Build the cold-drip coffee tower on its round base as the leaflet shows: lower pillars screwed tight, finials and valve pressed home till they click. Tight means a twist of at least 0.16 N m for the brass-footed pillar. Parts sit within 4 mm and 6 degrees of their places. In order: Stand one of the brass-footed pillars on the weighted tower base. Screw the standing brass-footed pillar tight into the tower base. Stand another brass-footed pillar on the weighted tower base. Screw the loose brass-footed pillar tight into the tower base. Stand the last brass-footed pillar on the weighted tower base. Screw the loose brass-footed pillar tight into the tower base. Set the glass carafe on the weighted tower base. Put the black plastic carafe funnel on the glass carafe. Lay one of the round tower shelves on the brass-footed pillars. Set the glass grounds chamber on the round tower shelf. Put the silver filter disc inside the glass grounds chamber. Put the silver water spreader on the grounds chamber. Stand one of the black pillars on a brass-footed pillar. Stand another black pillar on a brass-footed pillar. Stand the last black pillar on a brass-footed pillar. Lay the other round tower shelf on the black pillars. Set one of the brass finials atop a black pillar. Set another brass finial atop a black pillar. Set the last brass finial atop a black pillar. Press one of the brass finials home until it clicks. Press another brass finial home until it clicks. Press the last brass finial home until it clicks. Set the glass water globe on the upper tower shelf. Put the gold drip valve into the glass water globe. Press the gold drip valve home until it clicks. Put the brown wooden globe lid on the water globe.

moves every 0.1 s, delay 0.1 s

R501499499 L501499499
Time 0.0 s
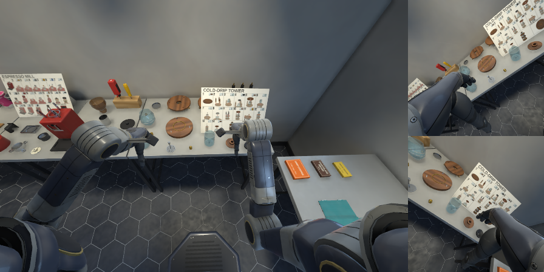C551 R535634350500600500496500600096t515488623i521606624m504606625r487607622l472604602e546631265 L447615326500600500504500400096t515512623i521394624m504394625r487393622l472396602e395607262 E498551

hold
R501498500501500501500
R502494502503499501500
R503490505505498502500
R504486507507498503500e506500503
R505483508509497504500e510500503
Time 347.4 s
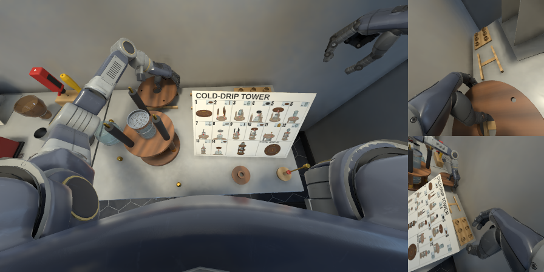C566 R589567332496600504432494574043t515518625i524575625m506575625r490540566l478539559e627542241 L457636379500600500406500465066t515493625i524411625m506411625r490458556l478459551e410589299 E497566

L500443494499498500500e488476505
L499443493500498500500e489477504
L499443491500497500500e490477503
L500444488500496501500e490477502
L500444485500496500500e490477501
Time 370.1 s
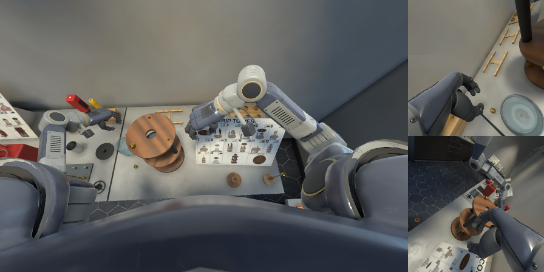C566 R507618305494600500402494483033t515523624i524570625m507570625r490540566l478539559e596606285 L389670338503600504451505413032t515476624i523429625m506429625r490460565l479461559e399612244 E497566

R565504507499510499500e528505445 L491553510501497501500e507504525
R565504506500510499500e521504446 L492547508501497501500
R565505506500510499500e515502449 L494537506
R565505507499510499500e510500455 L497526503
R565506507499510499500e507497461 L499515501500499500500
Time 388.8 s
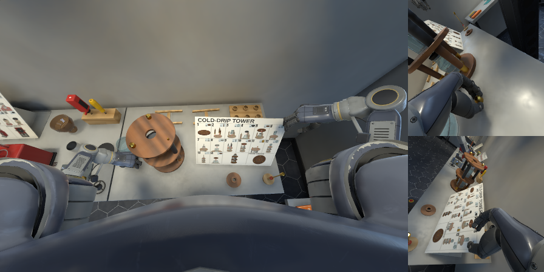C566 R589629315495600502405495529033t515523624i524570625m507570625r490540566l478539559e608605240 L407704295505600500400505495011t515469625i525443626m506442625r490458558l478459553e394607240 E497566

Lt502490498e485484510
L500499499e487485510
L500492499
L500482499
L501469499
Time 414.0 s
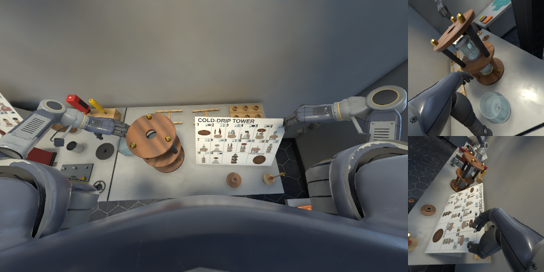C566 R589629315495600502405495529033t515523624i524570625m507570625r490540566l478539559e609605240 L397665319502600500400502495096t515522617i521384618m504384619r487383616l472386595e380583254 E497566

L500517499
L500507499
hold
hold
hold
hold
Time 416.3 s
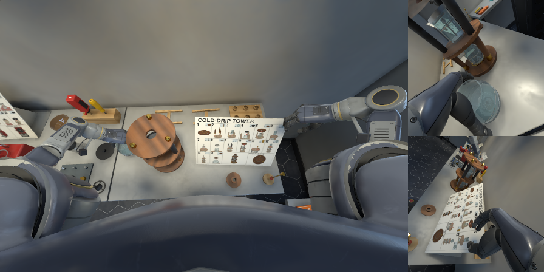C566 R589629315495600502405495529033t515523624i524570625m507570625r490540566l478539559e608605240 L397688319501600501400501495096t515522618i521384618m504384620r487384616l472387596e387595261 E497566

L500500499499500500500i500506503m500505503r500505503
Lt500494503i500507504m500505503r500505503l500504503
Lt500495503m500505503r500505503l501507505
Li500505503m500505503r500505502
Lt500494502i500503501m500505501r500506501l500505503
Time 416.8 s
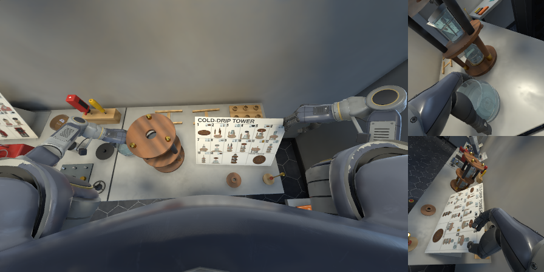C566 R589629315495600502405495529033t515523624i524570625m507570625r490540566l478539559e608605240 L397688319501600500400501495096t515514622i521392624m504392625r488393621l472396603e387595262 E497566

Lt500499500i500501500m500506500r500505500
Lm500505500r500505500
Li500499500m500506501r500505500
Lt500501500i500498500m500506501r500505500l500497498
Lm500505500r500505500
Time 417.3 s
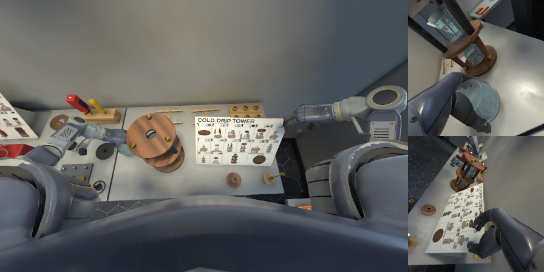C566 R589629315495600502405495529033t515523624i524570625m507570625r490540566l478539559e608605240 L397688319502600500400501495096t515513622i521392623m504400626r488401622l472398604e387595262 E497566

Lt500485503i500504501m500501500r499500500l500497498
Lt501468505i500510503m500504500r500499500l500498499
Lt501456503i499517504m500508501r500498500
Lt501456501i499519504m500511500
Ll500502501
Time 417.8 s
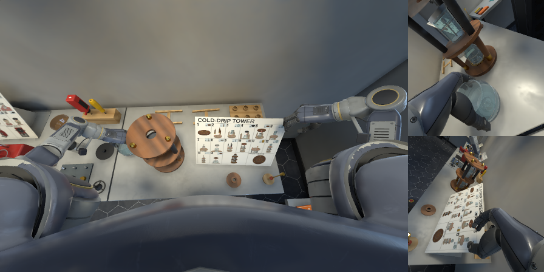C566 R589629315495600502405495529033t515523624i524570625m507570625r490540566l478539559e608605240 L397688319501600500400501495096t515509623i521394624m504401626r487401622l472396602e387595262 E497566

Lt502457501m500511500
hold
Ll500499499
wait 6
L501493500
L501483500
L501471499e488484489
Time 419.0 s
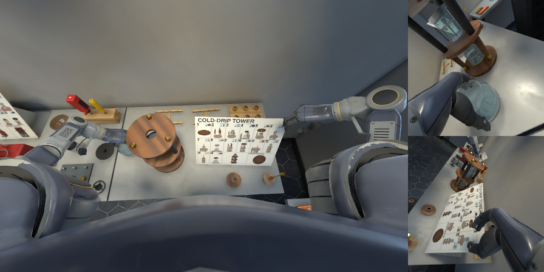C566 R589629315495600502405495529033t515523624i524570625m507570625r490540566l478539559e608605240 L397686319501600500400501495096t515510623i521395624m504401626r487401622l472395601e386593260 E497566

L501461498e485478487
L502451498e485474484
L503443499e485471485
L505438498e486469485
L507436498e488468486
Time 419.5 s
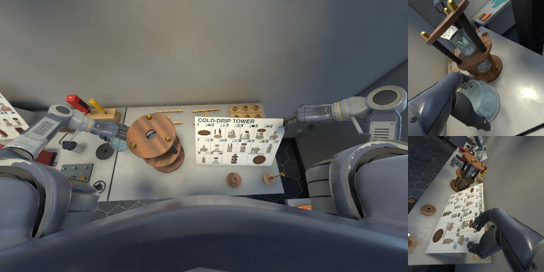C566 R590629315495600502405495529033t515523624i524570625m507570625r490540566l478539559e609605240 L398661319501600500400501495096t515510623i521395624m504401626r487401622l472395601e378579251 E497566

L510436498e490467489
L512437497e492467490
L516437496e495471491
L518438496e497472493
L522440496e497470495
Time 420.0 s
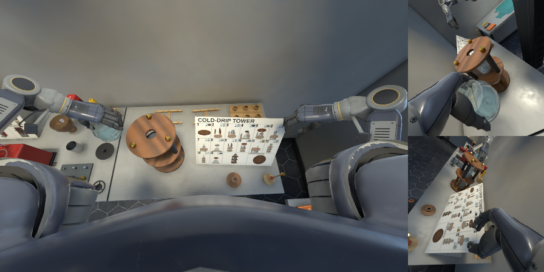C566 R589630315495600502405495529033t515523624i524570625m507570625r490540566l478539559e608605239 L404627318501600500400501495096t515510623i521395624m504401626r487401622l472395601e374562245 E497566

Re502501501 L527442494e499470496
L533444493e500473497
L538448493e501472499
L542460492e502477503
L545470491t503458501i498517503m501511500l500499500e502482505
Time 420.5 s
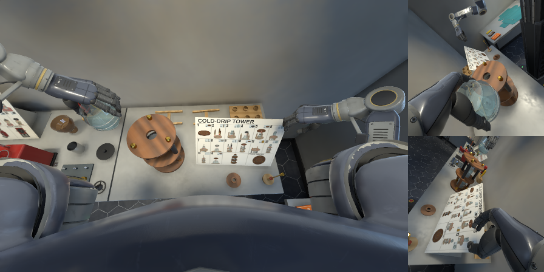C566 R590630315495600502405495530033t515523624i524570625m507570625r490540566l478539559e609605240 L421598315501600500400501495096t515510623i521395624m504401626r487401622l472395601e374546244 E497566

L545483491e502488509
L542496492e501494511
L537509493t502458501l501502501e501498513
L531520493e500504513
L522528495e499510511
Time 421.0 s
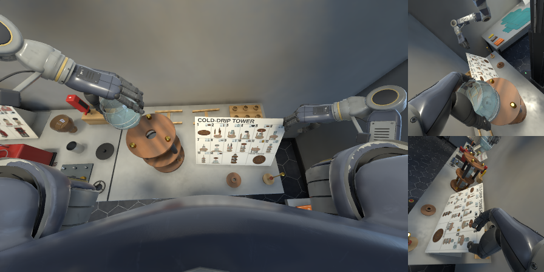C566 R589629315495600502405495529033t515523624i524570625m507570625r490540566l478539559e608605240 L444595311501600499400501495096t516509623i521394624m504401626r487401622l472395602e375543250 E497566

L514531496e499513509
L507527497e499514506
L502520498e500510504
L500510499
hold
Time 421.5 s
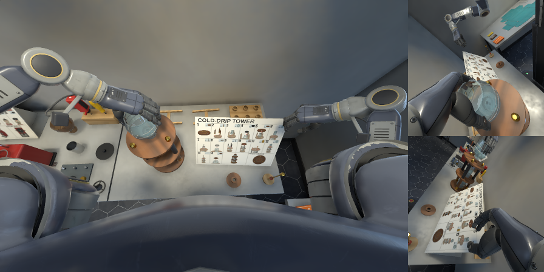C566 R589629315495600502405495529033t515523624i524570625m507570625r490540566l478539559e609605239 L449609310501600499400501495096t516509623i521394624m504401626r487401622l472396602e374548253 E497566

Lt500458501l500499499
hold
L500499498
L500501498501500501500
L501502497
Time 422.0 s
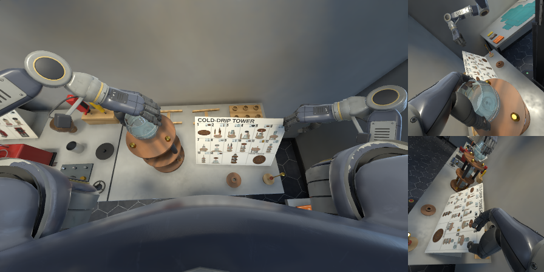C566 R589629315495600502405495529033t515523624i524570625m507570625r490540566l478539559e609605239 L449609310501600500400501495096t515509623i521394624m504401626r487401622l472395601e374548253 E497566

L501503497500500501500
L500505498
L500505499
L500505500
L500506499
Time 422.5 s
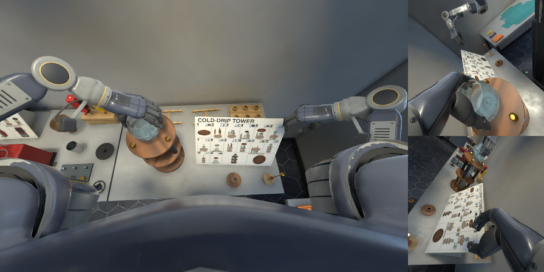C566 R589629315495600502405495529033t515523624i524570625m507570625r490540566l478539559e609605240 L449612310500600500400500495096t515509623i521394624m504401626r487401622l472395601e374549254 E497566

L500508499
L500507498
L500505498
L499503499
hold
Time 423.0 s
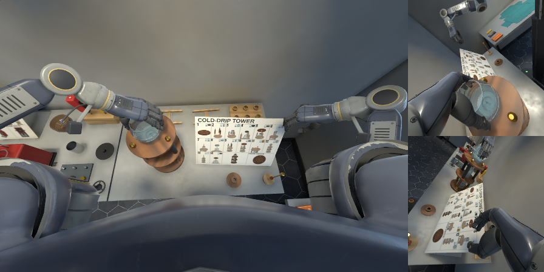C566 R589629315495600502405495529033t515523624i524570625m507570625r490540566l478539559e609605239 L449616310500600500400500495096t515509623i521394624m504401626r487401622l472395601e374551254 E497566

L500499499
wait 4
L500500498
hold
hold
hold
Lt501479503i499508502m500506500
Lt501500500i500499500m500501500
Lt500501500i500498499m500498500r500498500l500498499
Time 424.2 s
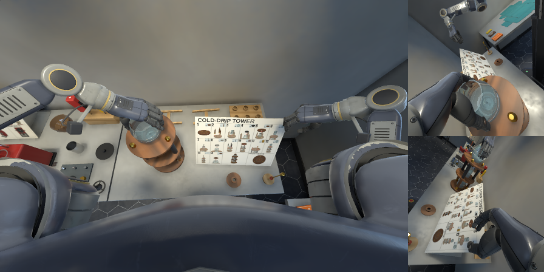C566 R589629315495600502405495529033t515523624i524570625m507570625r490540566l478539559e609605240 L449616310500600500400500495096t514511623i521394624m504401626r487401622l472395601e374551254 E497566

L499500499t500502500i500497499m500497500r500497500l500497498
Lt500502500i500496498m500496500r500495500l500496497
Lt500505498i500489494m500491498r500489498l500492494
Lt499511493i500484490m500486494r500485494l499489492
Lt499511492i500488490l500492494
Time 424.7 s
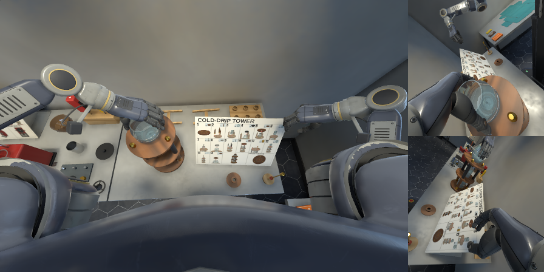C566 R589629315495600502405495529033t515523624i524570625m507570625r490540566l478539559e609605240 L449616310500600500400500495096t514519620i521387621m504391624r487390620l472386595e374551254 E497566

Lt499510493i500490492l500498498
Lt499507495i500502499l500503502
Lt501504498i500504503l500503503
Lt503498502
Lt504495504
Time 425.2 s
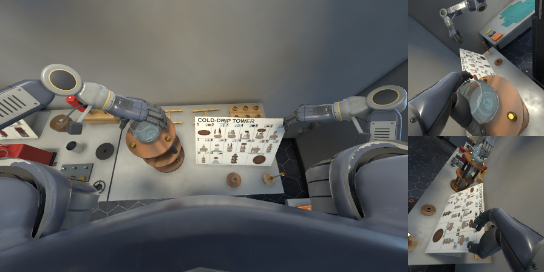C566 R589629315495600502405495529033t515523624i524570625m507570625r490540566l478539559e609605240 L449616310500600500400500495096t514529613i521383618m504384620r487383616l472385595e374552254 E497566

Lt503494504
Lt500495502
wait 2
L500499499t499500500
Le500495501
hold
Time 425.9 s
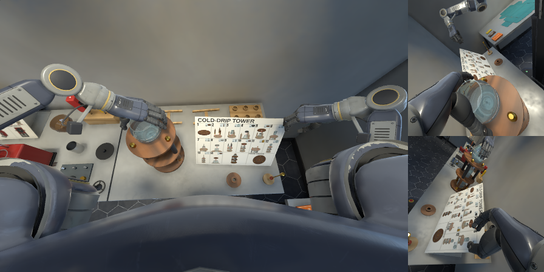C566 R589629315495600502405495529033t515523624i524570625m507570625r490540566l478539559e608605240 L449616310500600500400500495096t515522618i521384618m504384620r487383616l472386595e374551254 E497566

L500495499
L500489499
L500480498
L500472498
L500468499e502483498
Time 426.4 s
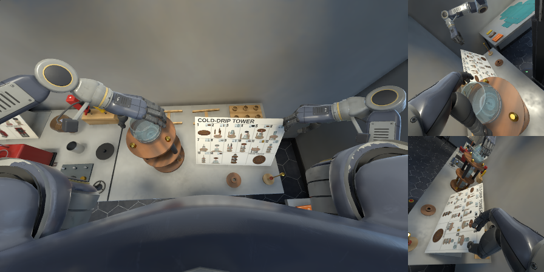C566 R589630315495600502405495529033t515523624i524570625m507570625r490540566l478539559e608605239 L449610309500600500400500495096t515522618i521384618m504384620r487383616l472386595e374548253 E497566

L500466499e502483498
L500470499e502486498
L500477499e501490498
L499486499e501493499
Le501497501
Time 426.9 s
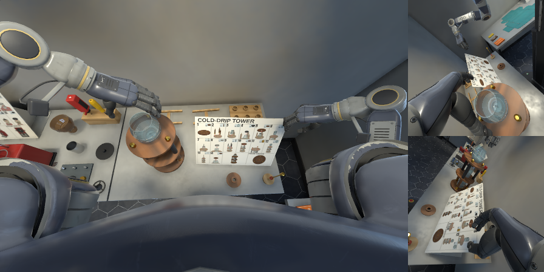C566 R589629315495600502405495529033t515523624i524570625m507570625r490540566l478539559e608605240 L449594310500600500400500495096t515522618i521384618m504384620r487383616l472386595e375540252 E497566

hold
hold
Li501501500
Lt500498502i501503502m501501501r500509503l500502501
Lt500494504i502506504m501504503r500536502l501521510
Lt500491505i502508505m502508505r502571476l505556506
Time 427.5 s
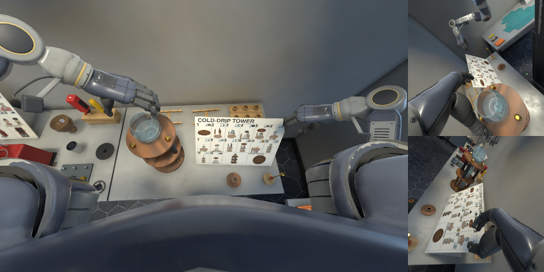C566 R589629315495600502405495529033t515523624i524570625m507570625r490540566l478539559e608605240 L449594310500600500400500495096t515521619i522386620m505385621r487395619l472391599e375540252 E497566

Lt500491504i502508504m502509505r502566457l507571477
Lr503538451l506552455
Lr502509470l503522460
Ll501502483
Lr500500496
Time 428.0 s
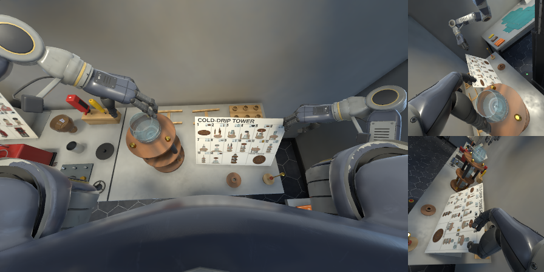C566 R589629315495600502405495529033t515523624i524570625m507570625r490540566l478539559e609605240 L449594310500600500400500495096t515512623i524394624m506394626r490460568l478462563e375540252 E497566

L505501497t500492501i500513501m500508499r500500498l501499497
L513503495t500489501i500516501m500512499l500499497
L523506493t500488501i500514501m500512500
L534510491t500488500i500512500m500513500
L545514489500500499500t500488500i500513500m500513500e505507533
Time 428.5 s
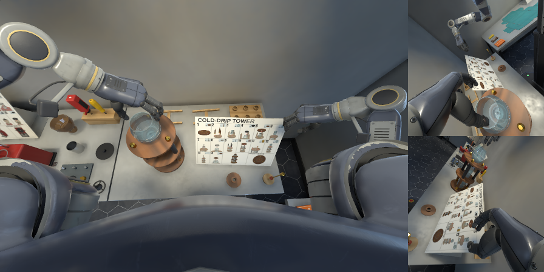C566 R589629315495600502405495529033t515523624i524570625m507570625r490540566l478539559e609605240 L459597307500600500400500495074t515499624i524411625m506408625r490460566l478461560e376540258 E497566

L552516487t500487500i500512500m500512500e510511544
L556517486t500488500i500512500m500512500e516510552
L557518485501500499500t500489500i500505500m500512500e527499557
L558518485t500490500i500505500m500510500e534502560
L558517485t500496500i500504500m500505500
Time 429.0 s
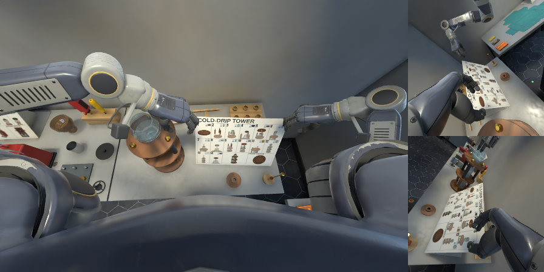C566 R589629315495600502405495529033t515523624i524570625m507570625r490540566l478539559e609605239 L489606301500600500400500495039t515481624i524426625m506427625r490460566l478461560e388542287 E497566

L558517485500500498500t500497500m500503500
L557518485t500501500i500501500m500501500
L557518485t501492498i500504499m500504499r500500499l500500499
L557518486t500498500i500500499m500500501r499500500
L557519486501500498500t500493499i500503499m500503499r500500499
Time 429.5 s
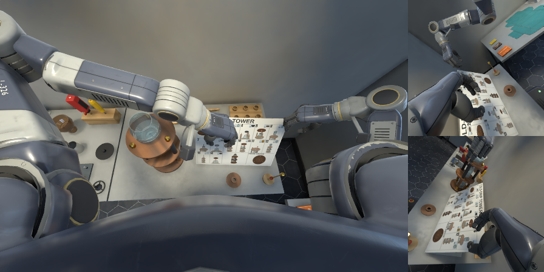C566 R589629315495600502405495529033t515523624i524570625m507570625r490540566l478539559e608605239 L520616293501600499400501496028t515475623i524432625m506431625r490460566l478461559e420545313 E497566

L556519486t500502501i500498501m500498501r500500501l501500500e563524520
L555520486m500499500e565524512
Re500500500 L556520486501499499500e563525505
L556520487t500501500e560523499
L556521487e558522493
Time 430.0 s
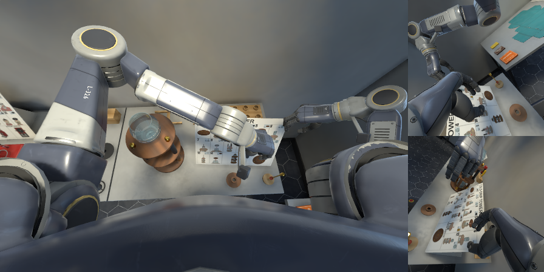C566 R589629315495600502405495529033t515523624i524570625m507570625r490540566l478539559e608605239 L551627286503600500400503496032t515477624i524430626m506430625r490460566l479461559e455558319 E497566

L556521487e555522488
L555522487501499498500e553520483
L552522488e550518479
L547522489e543517477
L538520491e535515478
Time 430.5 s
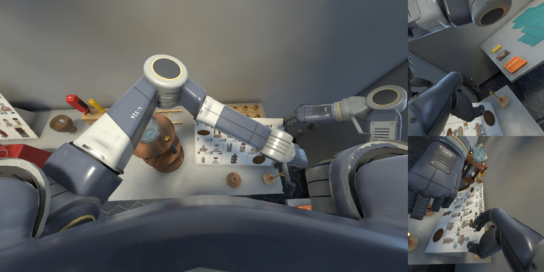C566 R589630315495600502405495529033t515523624i524570625m507570625r490540566l478539559e608605239 L580639279504600500400504495032t515477624i524430626m506430625r490460566l479461559e483568309 E497566

L526519495e525513482
L515522498e514514487
L505529500500500499500e507518490
L499532500e502518492
L498528499e502516492
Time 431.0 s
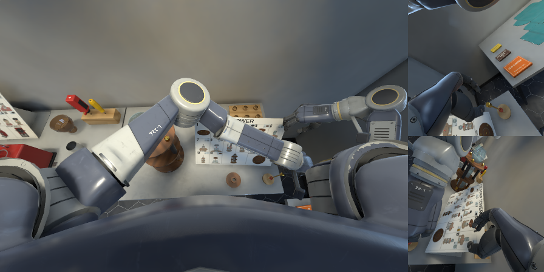C566 R589629315495600502405495529033t515523624i524570625m507570625r490540566l478539559e608605240 L588653277504600500400504496032t515477624i524430626m506430625r490460566l479461559e490576302 E497566

L499518499e502511494
Le501505497
L499501499
hold
hold
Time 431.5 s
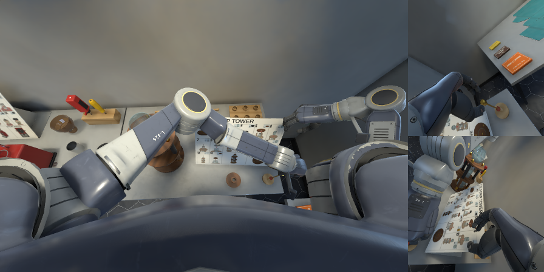C566 R589630315495600502405495529033t515523624i524570625m507570625r490540566l478539559e608605239 L588659277505600500400505495032t515477624i524430626m506430625r490460566l479461559e491579301 E497566

hold
hold
L498498499
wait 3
L500503500
L500506500
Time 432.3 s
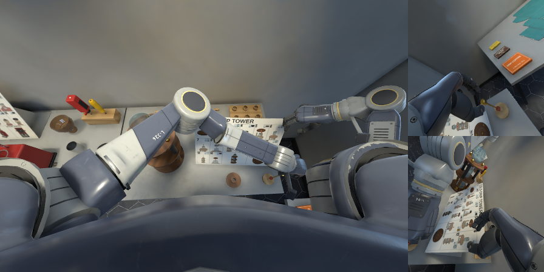C566 R589630315495600502405495529033t515523624i524570625m507570625r490540566l478539559e608605239 L588658278505600500400505495032t515477624i524430626m506430625r490460566l479461559e491579301 E497566

L499510499
L499513499
L499514499501500499500
L499511499
L499505499
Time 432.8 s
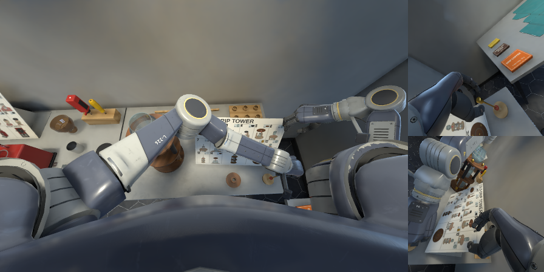C566 R589630315495600502405495529033t515523624i524570625m507570625r490540566l478539559e608605239 L588665278505600501400505495032t515477624i524430626m506430625r490460566l479461559e491583299 E497566

L499501499
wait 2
Lt500495500i500506500m500505500
hold
Li500506500m500505500
Lt500496500i500506500m500505500
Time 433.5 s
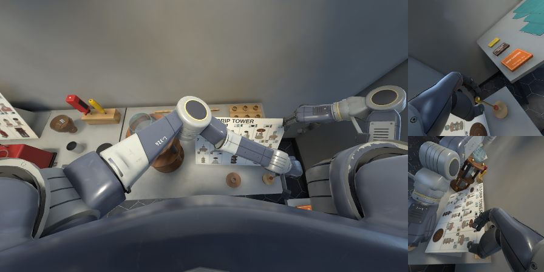C566 R589630315495600502405495529033t515523624i524570625m507570625r490540566l478539559e608605239 L588666278505600501400505495023t515473624i524435626m506434625r490460566l479461559e491584298 E497566

Lt500496500i500506500m500505500
Li500507500m500505500
Lt500496500i500507499m500505500
Lt499496500i500507499m500505500
Li500506500m500505500
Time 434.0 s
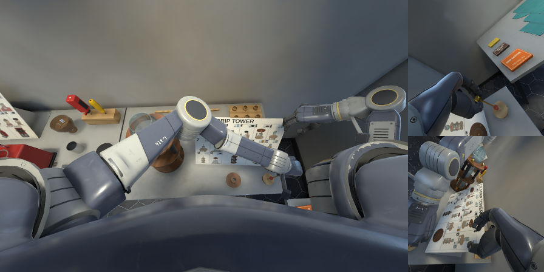C566 R589630315495600502405495529033t515523624i524570625m507570625r490540566l478539559e608605239 L588666278505600501400505495011t515468624i524444626m506441625r490460566l479461559e491584298 E497566

Lt500501500i500501500m500505500
Lt501496499i499501499m500501499
Lt501491497i499503498m500502498r500500498l500500498
Lt501491498i499502499r500500497
Lt500494499l500500497
